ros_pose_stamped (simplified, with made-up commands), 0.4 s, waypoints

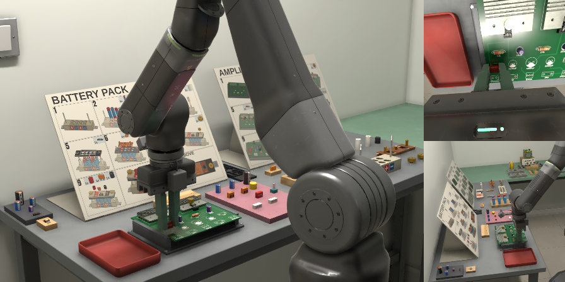R 475 -85 41, 0 0 -100, -20 -98 0, 17. Base. Camera -312 769 529, 60 -76 -27, -79 -62 -1
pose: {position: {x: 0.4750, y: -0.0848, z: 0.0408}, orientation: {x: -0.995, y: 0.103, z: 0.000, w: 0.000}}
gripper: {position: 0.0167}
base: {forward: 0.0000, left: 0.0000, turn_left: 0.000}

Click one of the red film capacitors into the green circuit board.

pose: {position: {x: 0.4749, y: -0.0863, z: 0.0382}, orientation: {x: -0.995, y: 0.104, z: -0.001, w: 0.002}}
gripper: {position: 0.0084}
base: {forward: -0.0002, left: -0.0006, turn_left: 0.001}
